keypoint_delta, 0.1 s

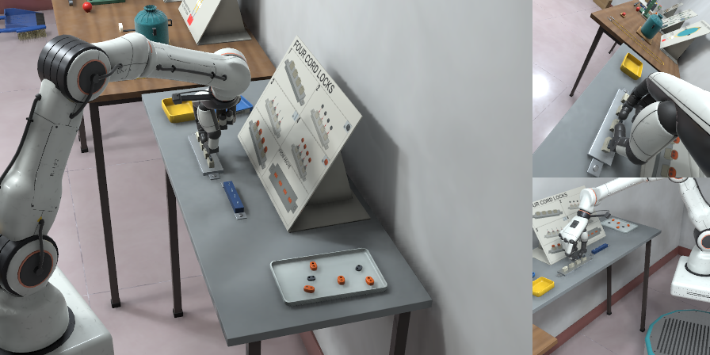R -127 1041 1730, 0 100 -1, -28 1 96, 0, tips 25 51 155, 26 82 157, 9 63 97, -14 58 86, -30 57 78. Base. Camera 1077, 1 55 84, 100 -1 0

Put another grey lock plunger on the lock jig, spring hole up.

R497505502501499502503499493t500503499i500497499m500500500r500500501l501500500
